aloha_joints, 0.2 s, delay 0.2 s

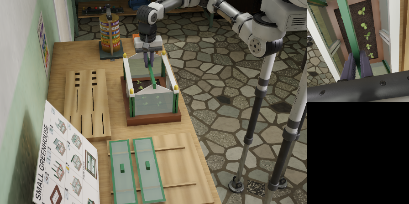R joints 67 104 -85 107 106 -93 -48, 693 -100 197, -4 -1 -100, 100 -2 -4, 11. Torso joints 637. Base. Camera 906 1211 1013, -14 -78 -61, -99 17 1
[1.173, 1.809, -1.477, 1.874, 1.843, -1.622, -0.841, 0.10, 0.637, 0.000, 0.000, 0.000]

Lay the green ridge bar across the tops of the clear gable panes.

[1.199, 1.797, -1.470, 1.913, 1.811, -1.588, -0.830, 0.00, 0.637, 0.000, 0.000, 0.000]
